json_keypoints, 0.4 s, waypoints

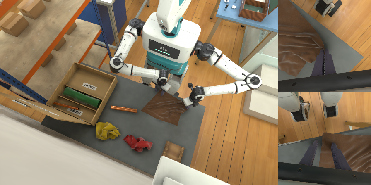R 271 62 815, 0 0 -100, 28 96 0, 44. L 296 297 829, 0 0 -100, -75 66 0, 3. Base. Camera 798 172 1983, -36 -20 -91, -44 90 -2
{"right": {"points": [271.2, 62.2, 935.1, 262.0, 30.9, 815.2, 279.9, 92.6, 815.0]}, "left": {"points": [295.9, 296.6, 949.2, 286.8, 304.4, 829.2, 304.3, 289.0, 829.1]}, "base": [0.0, 0.0, 0.000]}

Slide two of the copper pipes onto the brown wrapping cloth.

{"right": {"points": [271.4, 64.2, 930.4, 263.0, 35.7, 810.5, 279.2, 91.7, 810.3]}, "left": {"points": [295.8, 296.5, 949.2, 286.5, 304.5, 829.2, 304.4, 288.8, 829.1]}}
